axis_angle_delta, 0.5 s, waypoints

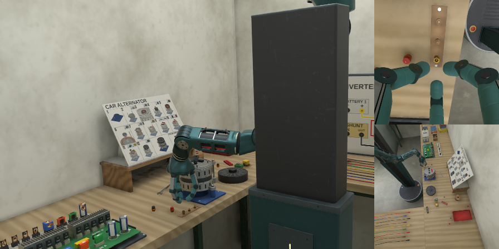R -50 465 66, 0 0 -100, -46 -89 0, 22, tips 0 -19 153, 17 10 152, -17 10 153. Base. Camera -967 -376 552, 74 65 -18, 65 -76 -6

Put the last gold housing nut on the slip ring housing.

position: 0.0 0.1 -3.4; rotation: 0.00 0.01 1.00 26.2; gripper: 2.2; thumb: 0.0 0.0 0.0; index: 0.0 0.0 0.0; middle: 0.0 0.0 0.0
base: 0.0 0.0 0.0
